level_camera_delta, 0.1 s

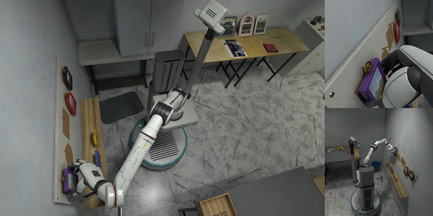R -332 981 139, -73 65 -20, -25 0 97, 94, tips 22 11 177, 29 126 178, 5 126 178, -17 119 173, -39 121 155. Base. Camera 1419, 11 85 51, 99 -12 0

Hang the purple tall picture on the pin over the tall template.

R497506499500500500485t501529498i499482500m500488499r500500500 B500500500
